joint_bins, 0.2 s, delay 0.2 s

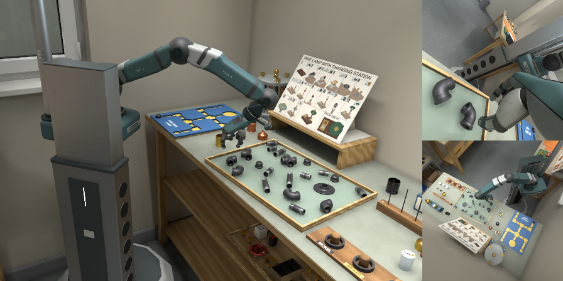R joints 85 55 66 99 153, 109 -499 99, 26 13 -96, -45 89 0, 24, tips 15 19 125, 15 74 126, 6 43 74. Torso joints 664. Base. Camera -1240 -811 743, 87 26 -41, 29 -96 3

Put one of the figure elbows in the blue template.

128 128 128 128 128 65 128 128 128 128 128 128 128 128 128 128 128 128 128
